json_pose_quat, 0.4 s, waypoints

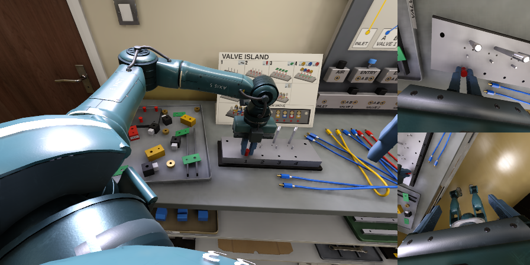R 347 -51 1206, 0 0 -100, 0 -100 0, 110. L 465 223 962, 1 0 -100, 67 -74 0, 14. Base. Head 46 40. Camera 86 60 1355, 54 55 -64, 72 -70 0
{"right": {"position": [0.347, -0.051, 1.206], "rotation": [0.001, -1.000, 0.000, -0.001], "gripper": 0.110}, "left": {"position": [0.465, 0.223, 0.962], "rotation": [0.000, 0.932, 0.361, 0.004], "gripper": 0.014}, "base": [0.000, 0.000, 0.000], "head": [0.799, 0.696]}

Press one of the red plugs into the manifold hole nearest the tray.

{"right": {"position": [0.349, -0.051, 1.206], "rotation": [0.001, -1.000, 0.000, 0.000]}, "left": {"position": [0.464, 0.223, 0.966], "rotation": [-0.001, 0.932, 0.361, -0.001], "gripper": 0.000}, "head": [0.797, 0.696]}
